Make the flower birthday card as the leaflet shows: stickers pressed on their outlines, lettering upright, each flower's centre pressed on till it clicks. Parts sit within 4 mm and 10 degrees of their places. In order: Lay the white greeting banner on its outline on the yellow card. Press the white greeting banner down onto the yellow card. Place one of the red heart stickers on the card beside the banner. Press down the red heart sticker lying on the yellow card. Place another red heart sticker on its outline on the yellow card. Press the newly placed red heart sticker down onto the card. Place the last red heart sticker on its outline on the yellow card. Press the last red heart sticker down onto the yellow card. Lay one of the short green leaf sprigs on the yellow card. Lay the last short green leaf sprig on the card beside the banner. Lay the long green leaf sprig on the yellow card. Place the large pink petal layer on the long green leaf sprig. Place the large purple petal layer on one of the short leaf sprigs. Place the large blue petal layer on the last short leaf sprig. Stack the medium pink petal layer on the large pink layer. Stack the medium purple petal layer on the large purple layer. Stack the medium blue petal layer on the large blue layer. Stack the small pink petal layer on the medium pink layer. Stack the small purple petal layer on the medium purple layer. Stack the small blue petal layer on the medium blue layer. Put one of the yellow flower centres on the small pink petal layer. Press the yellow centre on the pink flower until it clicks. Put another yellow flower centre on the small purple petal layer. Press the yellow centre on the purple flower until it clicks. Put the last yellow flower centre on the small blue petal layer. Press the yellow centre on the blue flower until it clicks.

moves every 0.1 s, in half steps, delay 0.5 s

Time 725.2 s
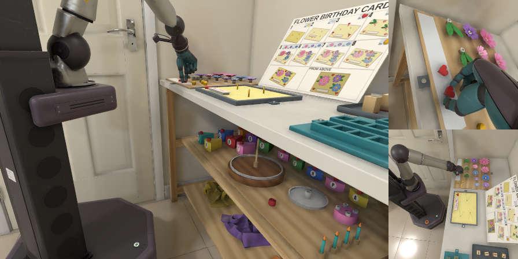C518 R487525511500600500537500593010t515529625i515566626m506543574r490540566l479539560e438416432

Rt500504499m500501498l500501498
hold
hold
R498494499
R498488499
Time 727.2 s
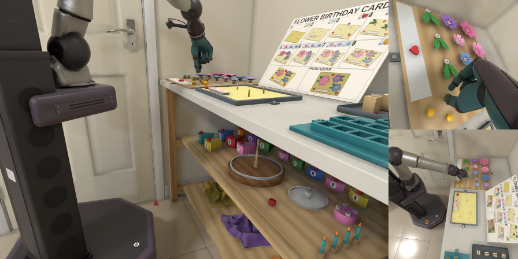C518 R507514492500600500537500593000t515535624i516556626m506544574r490540566l478539559e438416423

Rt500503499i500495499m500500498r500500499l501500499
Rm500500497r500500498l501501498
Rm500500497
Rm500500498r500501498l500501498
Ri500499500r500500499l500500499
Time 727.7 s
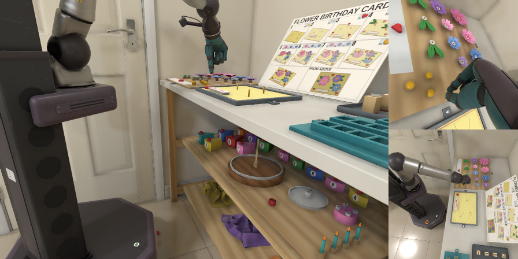C518 R516514483500600500537500593000t515540625i517552626m506544574r490540566l478539560e441418420

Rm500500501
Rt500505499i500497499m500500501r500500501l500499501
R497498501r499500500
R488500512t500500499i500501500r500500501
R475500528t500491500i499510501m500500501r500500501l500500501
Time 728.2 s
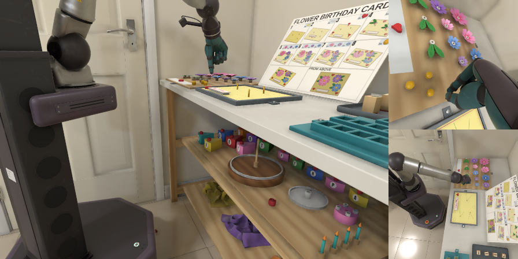C518 R516514483500600500537500593000t515539625i517550625m506544571r490541563l479540557e441418420

R456500551t500486500i498517500m500500502r500500502l500500502
R442498568t500486500r500500502
R427498586
R418498597
R411498603
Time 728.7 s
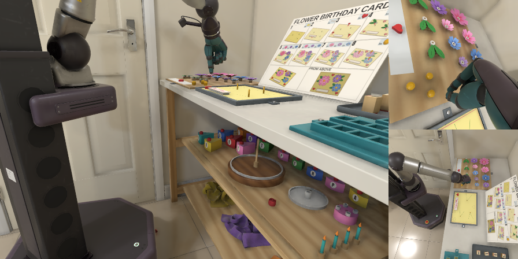C518 R514514484500600500537500593000t515538624i516554626m506544572r490540564l479539558e441418421

R411500603500502500500i500501500
R416510596
R422522588
R437528573
R451530557503500499500
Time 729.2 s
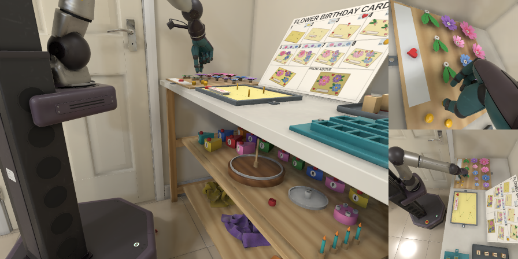C518 R499514503500600499537501593017t515524624i515568626m506544574r490540566l478539560e435415429

R469522535
hold
hold
hold
hold
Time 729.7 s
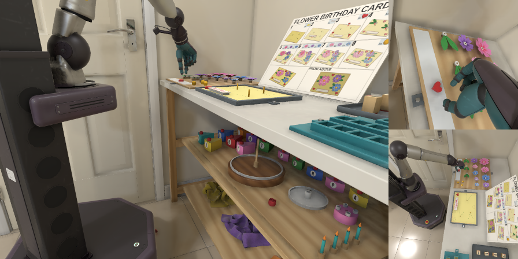C518 R484518521500600499538501593017t515524624i515569626m506544574r490540566l478539560e433414438

R499506497
R500514496500498500500
R498522495
R500526496
R499524497500500500500
R501520498
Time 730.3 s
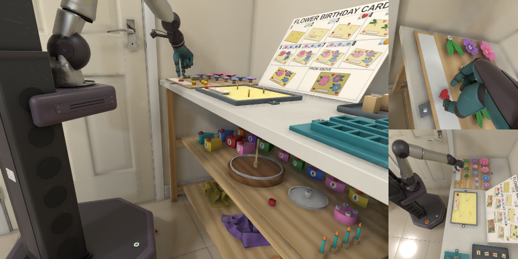C518 R482520523500600500538500593017t515524624i515569626m506544574r490540566l478539560e434415440

R498512499
hold
R499504497i500501500
hold
hold
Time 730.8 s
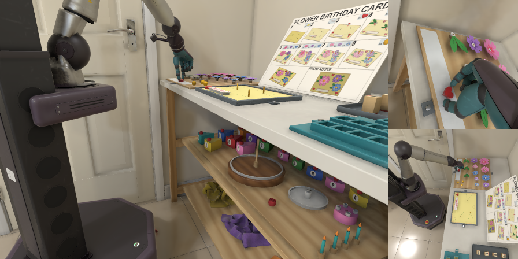C518 R482525523500600500537500593017t515524624i515569626m506544574r490540566l478539560e438416440

R499502497
R499498497i500502500
hold
hold
Ri499501500
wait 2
Rt500505500i500496500
Ri500495500
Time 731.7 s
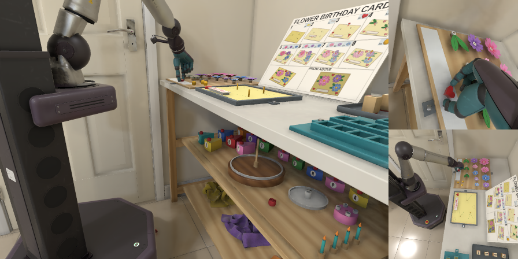C518 R482525523500600500537500593018t515524624i515570625m506544574r490540566l478539560e438416440

Ri500495500
Rt500504500i500495500
Rt500504500i500499500
hold
Rt500500499i501496499
Rt500501499i501494499m500500499r500500499l501500499
R498500499m500500498r500500498l501500498
Rt500503500i500497500m500500497r500500497
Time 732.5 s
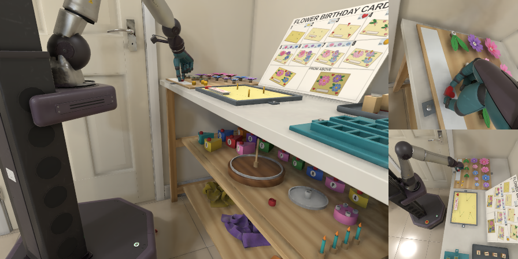C518 R483525523500600500537500593010t515530624i515566626m506544574r490540566l478539560e438416440

Rl500501498
Ri500498499
Rt501503499
hold
hold
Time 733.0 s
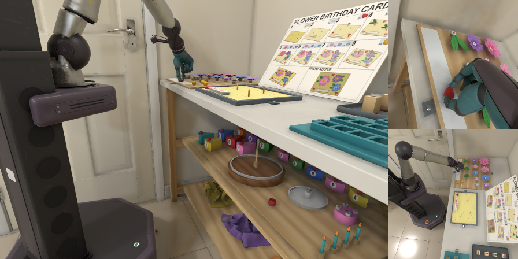C518 R482525523500600500537500593010t515529624i516564626m506544572r490540564l479539558e438416440

R499494497
R499490497
R499478497
R502466496
R512456488
R525452472
R543456451
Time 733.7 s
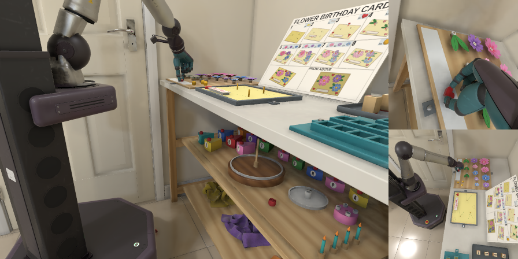C518 R482525523500600500537500593010t515529624i515564625m506544571r490540563l479540557e437416440

R559464434500502500500
R573476419
R583488410
R588496405
R588498403500502500500
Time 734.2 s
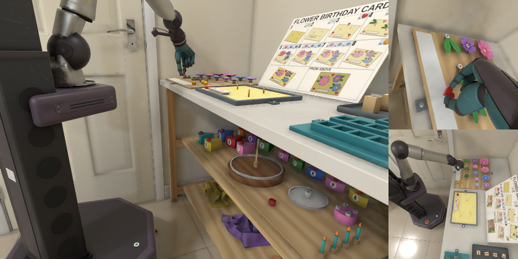C518 R486516519500600500537500593010t515529624i515564625m506544571r490540563l479540557e433414436

R588500403
R588500403
R588500403500502500500
R589498402
R589498402
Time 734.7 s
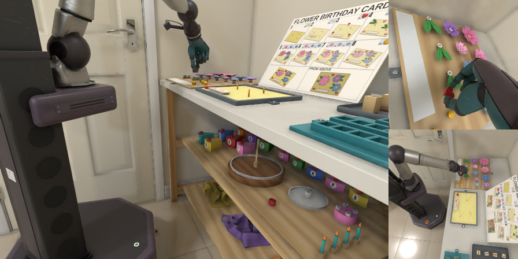C518 R503513500500600500538500592010t515530624i515564625m506544571r490540563l479540557e437415427

R588498403498502499500
R588500403
R588500403500504500500
R588500403
R586502404
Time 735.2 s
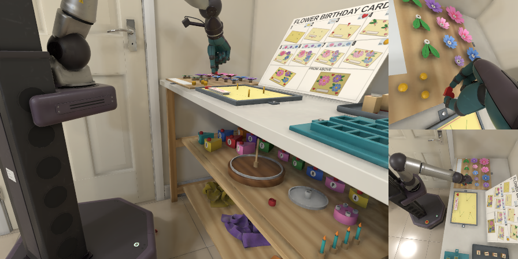C518 R523513479500600500539500592010t515530624i515564625m506544571r490540563l479540557e445420419

R581516411
R573532419498502499500
R559540434
R546536450
R526524470
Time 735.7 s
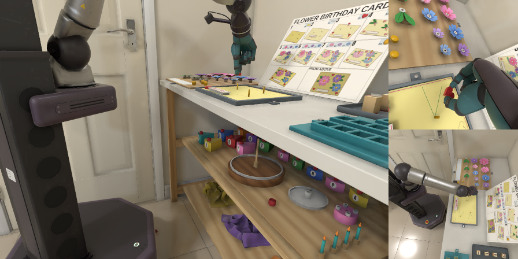C518 R542514459500600500541500591010t515530624i515564625m506544571r490540563l479540557e455428412

hold
hold
hold
hold
hold
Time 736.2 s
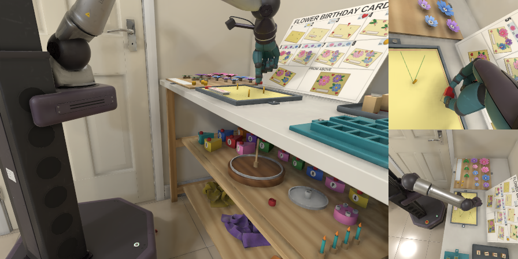C518 R555521445500600500542501591010t515530624i515564625m506544571r490540563l479540557e465439407

R497496501
R497496503
hold
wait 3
R498504499500498500500
R498510499502496501500
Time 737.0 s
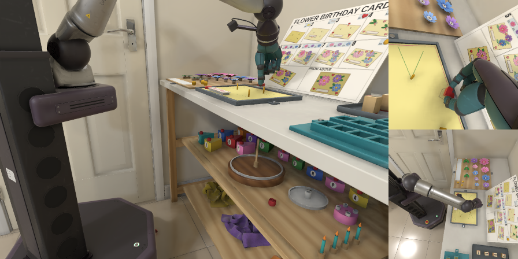C518 R555521445500600499542501591010t515530624i515564625m506544571r490540563l479540557e465439407

R498516499
R498518499
R498514499501498498500
R498510499
hold
R496502498
hold
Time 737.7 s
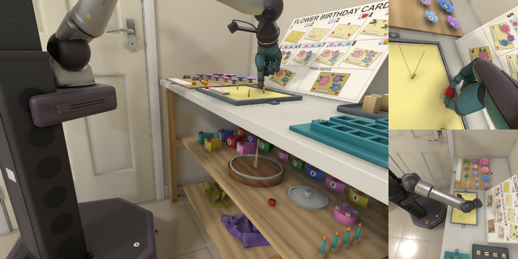C518 R555523445499600500540500592010t515530624i515564625m506544571r490540563l479540557e466440406

hold
hold
Ri500498500
Rt500501500i500499500
Rt500499500i500501500
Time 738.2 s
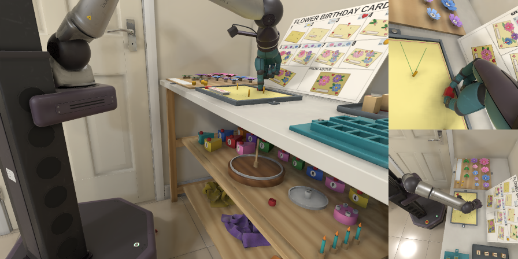C518 R555525445500600500540500592010t515530624i515564625m506544571r490540563l479540557e466441406

Rt500496500i500503500
Ri500504500
hold
hold
hold
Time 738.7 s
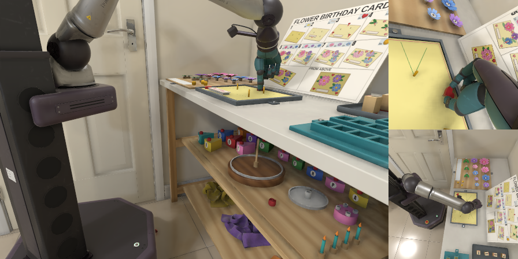C518 R555525445500600500540500592010t515529624i515565625m506544571r490540563l479540557e466441406

hold
R498492499
R498486499
R496480494t500499500m500500501r500500501l500500501
R490482487m500500502r500500502
R486486476i500501500l500500502
R482494470m500500502r500500502
R485500474m500500502
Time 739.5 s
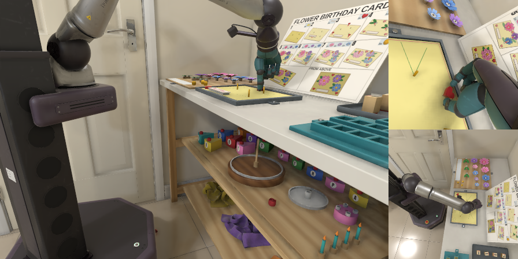C518 R555525445500600500540500592015t515526624i515568625m506544571r490540563l479540557e466441406

R490506483l500499501
R495508491
R496510498
hold
Ri499500500
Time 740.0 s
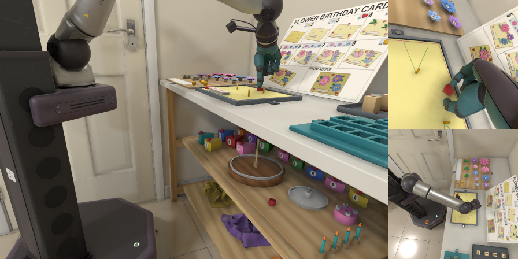C518 R553522441500600500540500592017t515525624i516569625m506544573r490540565l479540559e463439404

hold
hold
R498498499
R498488499
R498476499
R496464500
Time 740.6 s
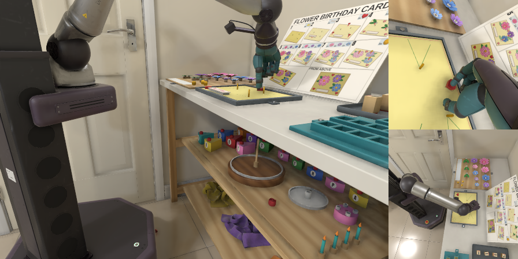C518 R552523440500600501540499592017t515525624i515569625m506544574r490540566l478539560e463439403

R486456502498506499500
R474450508500514500500
R457448514500522500500
R444448519500530500500
R430458524500536500500
R423472527500540500500
R417486529500542500500
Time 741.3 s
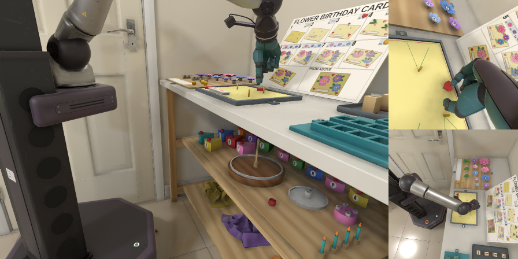C518 R551517440500600500541500591017t515525624i515570625m506544574r490540566l478539560e459434405

R415494528500544500500
R415498528500544500500
R415498528500544500500
R415498528500544500500
R416498526500544500500
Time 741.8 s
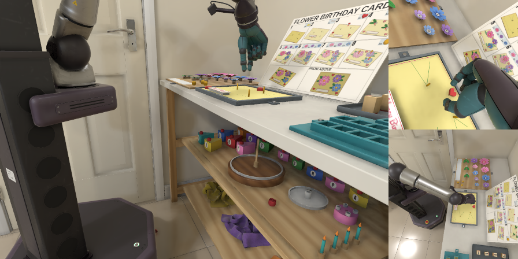C518 R538508444500600500562500578017t515525624i515570625m506544574r490540566l478539560e442420412

R421498526500540500500
R430500526499536502500
R443500521499530502500
R457500514500522500500
R474498508500514500500
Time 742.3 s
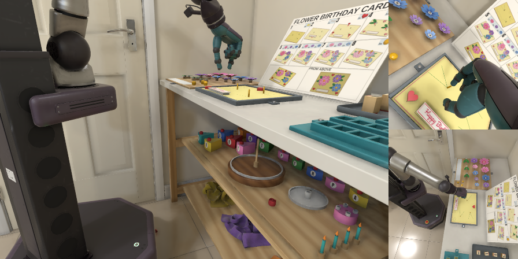C518 R520508451500600500584500554017t515525624i515570625m506544574r490540566l478539560e421411424

hold
hold
hold
hold
hold
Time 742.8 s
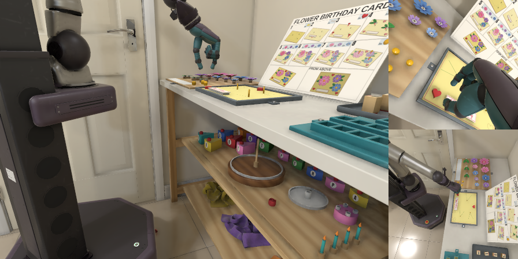C518 R507508455500600500594500533017t515525624i515570625m506544574r490540566l478539560e409409430

hold
R501500498
R502502496
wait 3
B500501500
B496506500
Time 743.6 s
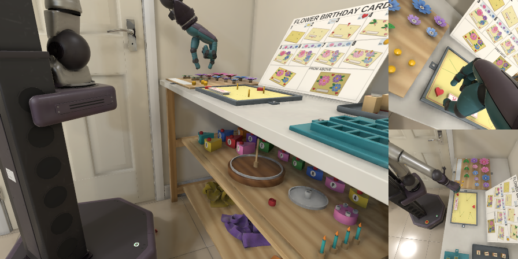C518 R507508456500600500595500531017t515525624i515570625m506544574r490540566l478539560e408409430

B489517500
B481529500
B475538500
B470545500
B468549500
B468549501
